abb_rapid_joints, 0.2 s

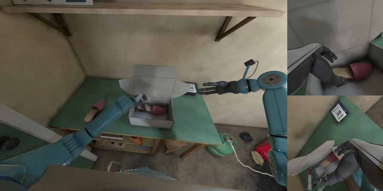R joints 33 38 -2 92 78 -91 93, 514 -264 1125, 10 98 -20, 45 -22 -86, 86, tips 15 -4 124, 21 98 125, 4 97 125. L joints 26 17 -41 96 12 -54 58, 518 39 937, 12 -47 -87, -99 -7 -10, 63, tips 15 -7 124, 21 -86 126, 4 -86 125. Torso joints 421. Base. Head 6 48. Camera 113 8 1476, 67 7 -74, 10 -99 0
T_ROB_R: MoveAbsJ [32.6,37.9,-1.6,92.0,78.2,-90.7,93.3], vmax, fine, tool0;
T_ROB_R: g_MoveTo 85.9;
T_ROB_R: Set_thumb [15.1,-3.6,124.3];
T_ROB_R: Set_index [21.2,97.5,125.4];
T_ROB_R: Set_middle [4.1,97.1,125.3];
T_ROB_L: MoveAbsJ [26.1,17.0,-41.0,95.5,12.3,-53.6,58.2], vmax, fine, tool0;
T_ROB_L: g_MoveTo 63.2;
T_ROB_L: Set_thumb [14.8,-7.5,124.5];
T_ROB_L: Set_index [21.4,-85.8,125.8];
T_ROB_L: Set_middle [3.8,-85.5,125.3];
Set_torso [420.7];
Set_base [0.0,0.0,0.0];
Set_head [6.0,48.0];

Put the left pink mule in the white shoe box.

T_ROB_R: MoveAbsJ [32.6,37.9,-1.6,92.0,78.1,-90.7,93.4], vmax, fine, tool0;
T_ROB_R: g_MoveTo 86.1;
T_ROB_R: Set_thumb [15.3,-3.9,124.5];
T_ROB_R: Set_index [21.1,97.5,125.7];
T_ROB_R: Set_middle [4.1,97.3,125.3];
T_ROB_L: MoveAbsJ [23.4,20.5,-37.3,103.8,10.6,-61.1,63.2], vmax, fine, tool0;
T_ROB_L: g_MoveTo 63.3;
T_ROB_L: Set_thumb [14.9,-7.3,124.5];
T_ROB_L: Set_index [21.4,-85.7,125.8];
T_ROB_L: Set_middle [3.7,-85.3,125.3];
Set_base [0.0,-0.1,0.0];
Set_head [6.1,48.0];
